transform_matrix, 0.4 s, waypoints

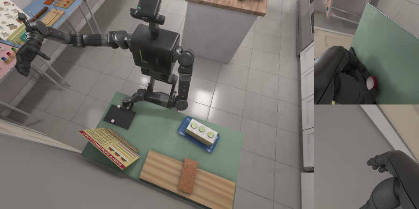R 477 -381 1473, 43 88 -17, 90 -43 5, 96, tips 15 -12 123, 21 106 124, 4 106 125, -13 107 122, -28 104 102. L 317 -128 865, 45 -5 -89, 10 99 0, 12, tips 15 -27 124, 15 -65 125, 6 -43 72, -10 -40 64, -22 -39 58. Base. Camera 683 306 1993, -38 -17 -91, -37 93 -2
right matrix: 0.031 0.901 0.434 0.477 0.179 -0.432 0.884 -0.381 0.983 0.050 -0.175 1.473; gripper: 0.096; thumb: 0.015 -0.012 0.123; index: 0.021 0.106 0.124; middle: 0.004 0.106 0.125; ring: -0.013 0.107 0.122; little: -0.028 0.104 0.102
left matrix: -0.886 0.104 0.451 0.317 0.091 0.995 -0.051 -0.128 -0.454 -0.004 -0.891 0.865; gripper: 0.012; thumb: 0.015 -0.027 0.124; index: 0.015 -0.065 0.125; middle: 0.006 -0.043 0.072; ring: -0.010 -0.040 0.064; little: -0.022 -0.039 0.058
base: 0.000 0.000 0.000

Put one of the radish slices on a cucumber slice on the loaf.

right matrix: 0.032 0.901 0.433 0.477 0.180 -0.432 0.884 -0.381 0.983 0.050 -0.176 1.473
left matrix: -0.886 0.103 0.451 0.317 0.091 0.995 -0.049 -0.128 -0.454 -0.002 -0.891 0.867; gripper: 0.009; thumb: 0.015 -0.029 0.124; index: 0.016 -0.063 0.125; middle: 0.006 -0.043 0.071; little: -0.021 -0.039 0.057
